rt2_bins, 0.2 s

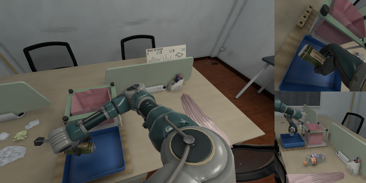R 471 -45 878, -18 20 -96, 67 -69 -27, 50, tips 14 15 124, 21 79 125, 4 79 125, -12 79 122, -28 90 109. Base. Head -50 45. Camera 107 -65 1513, 45 -54 -71, -76 -64 0

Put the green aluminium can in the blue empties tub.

0 127 130 114 127 129 119 163 128 128 128 128 128 128 128 128 128 128 128 128 128 128 128 128 128 128 128 128
